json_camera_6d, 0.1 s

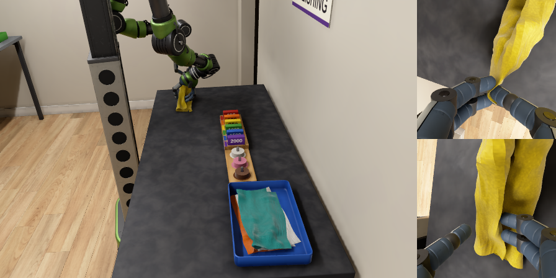R -133 -210 1720, -34 66 67, 92 11 37, 35, tips 0 -27 145, 12 25 147, -12 25 146. L -112 -348 1812, 37 78 50, -92 37 10, 0, tips 0 13 142, 12 2 144, -12 1 143. Base. Camera 737, -5 -86 -50
{"right": {"position": [-0.133, -0.210, 1.720], "rotation": [-0.170, -0.745, 0.645, 0.924, 0.108, 0.368], "gripper": 0.035, "thumb": [0.000, -0.027, 0.145], "index": [0.012, 0.025, 0.147], "middle": [-0.012, 0.025, 0.146]}, "left": {"position": [-0.112, -0.348, 1.812], "rotation": [0.111, 0.497, -0.860, -0.923, 0.374, 0.097], "gripper": 0.000, "thumb": [0.000, 0.013, 0.142], "index": [0.012, 0.002, 0.144], "middle": [-0.012, 0.001, 0.143]}, "base": [0.000, 0.000, 0.000]}

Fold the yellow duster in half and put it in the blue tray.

{"right": {"position": [-0.130, -0.211, 1.720], "rotation": [-0.170, -0.745, 0.646, 0.924, 0.108, 0.368], "gripper": 0.027, "thumb": [0.000, -0.023, 0.145], "index": [0.012, 0.020, 0.147], "middle": [-0.012, 0.021, 0.146]}, "left": {"position": [-0.112, -0.348, 1.812], "rotation": [0.111, 0.497, -0.861, -0.922, 0.374, 0.096], "gripper": 0.000, "thumb": [0.000, -0.008, 0.131], "index": [0.012, 0.020, 0.133], "middle": [-0.012, 0.014, 0.136]}, "base": [0.000, 0.000, 0.000]}
